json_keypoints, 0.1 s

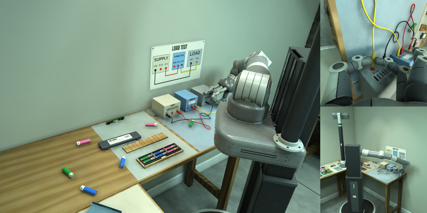R 150 -617 33, 41 48 -77, 50 59 63, 4, tips 0 -16 158, 30 109 168, 0 11 161, -30 110 169. Base. Camera 217 894 753, 17 -87 -47, -97 -23 6
{"arm": {"points": [100.6, -674.8, 125.5, 143.9, -623.7, 25.2, 155.9, -609.7, 40.4], "thumb": [0.0, -15.7, 158.3], "index": [30.3, 109.5, 168.4], "middle": [0.0, 11.4, 160.9], "ring": [-30.3, 109.6, 168.5]}, "base": [0.0, 0.0, 0.000]}

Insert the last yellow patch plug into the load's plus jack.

{"arm": {"points": [103.5, -676.6, 125.1, 147.6, -624.3, 26.0, 157.7, -612.6, 38.7], "thumb": [0.0, -12.2, 156.3], "index": [30.3, 109.4, 168.6], "middle": [0.0, 6.9, 158.4], "ring": [-30.3, 109.1, 168.7]}, "base": [0.2, 0.0, 0.000]}
